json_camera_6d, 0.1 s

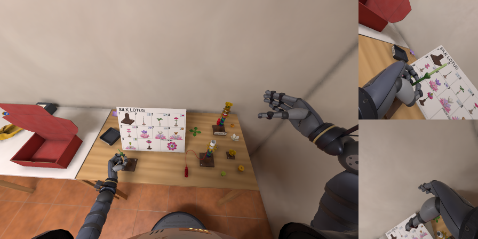R 271 -48 413, -83 -27 49, 53 -64 55, 96, tips 15 -12 123, 21 106 124, 4 106 125, -13 107 122, -28 104 102. L -304 203 751, 63 -57 54, 78 44 -44, 0, tips 16 -37 107, 19 -54 111, 7 -44 68, -10 -41 61, -22 -40 55. Base. Head -1 49. Camera 825, 0 -64 -77
{"right": {"position": [0.271, -0.048, 0.413], "rotation": [-0.166, -0.722, -0.672, 0.533, -0.639, 0.555], "gripper": 0.096, "thumb": [0.015, -0.012, 0.123], "index": [0.021, 0.106, 0.124], "middle": [0.004, 0.106, 0.125], "ring": [-0.013, 0.107, 0.122], "little": [-0.028, 0.104, 0.102]}, "left": {"position": [-0.304, 0.203, 0.751], "rotation": [-0.011, -0.695, -0.719, 0.780, 0.444, -0.441], "gripper": 0.000, "thumb": [0.016, -0.037, 0.107], "index": [0.019, -0.054, 0.111], "middle": [0.007, -0.044, 0.068], "ring": [-0.010, -0.041, 0.061], "little": [-0.022, -0.040, 0.055]}, "base": [0.000, 0.000, 0.000], "head": [-0.023, 0.864]}

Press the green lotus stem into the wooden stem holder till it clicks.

{"right": {"position": [0.271, -0.048, 0.413], "rotation": [-0.167, -0.722, -0.672, 0.533, -0.639, 0.554], "gripper": 0.096, "thumb": [0.015, -0.012, 0.123], "index": [0.021, 0.106, 0.124], "middle": [0.004, 0.106, 0.125], "ring": [-0.013, 0.107, 0.122], "little": [-0.028, 0.104, 0.102]}, "left": {"position": [-0.305, 0.203, 0.750], "rotation": [-0.010, -0.694, -0.719, 0.780, 0.445, -0.441], "gripper": 0.002, "thumb": [0.016, -0.033, 0.107], "index": [0.019, -0.058, 0.110], "middle": [0.007, -0.044, 0.068], "ring": [-0.010, -0.041, 0.060], "little": [-0.021, -0.040, 0.055]}, "base": [0.000, 0.000, 0.000], "head": [-0.023, 0.864]}
